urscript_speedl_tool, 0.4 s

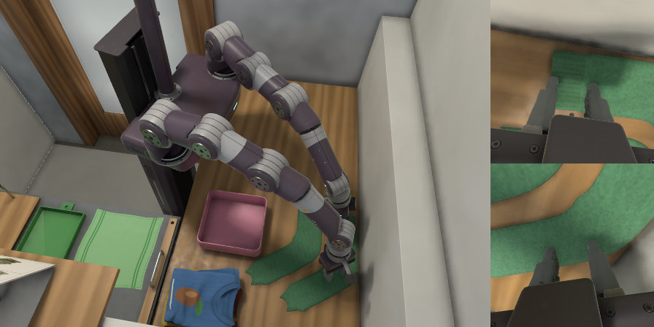R 269 1118 339, 9 98 -18, 91 -1 42, 37. L 329 1118 528, 31 95 -6, -17 -1 -98, 35. Base. Camera 1957, -1 83 56, 100 1 0

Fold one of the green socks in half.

speedl(in_tool([0.006, -0.001, 0.036, 0.00, 0.00, 0.00]), a=5) # right
rq_move(153) # right
speedl(in_tool([-0.006, 0.002, 0.033, 0.00, 0.00, 0.00]), a=5) # left
rq_move(159) # left
set_base([0.000, 0.000, 0.000])
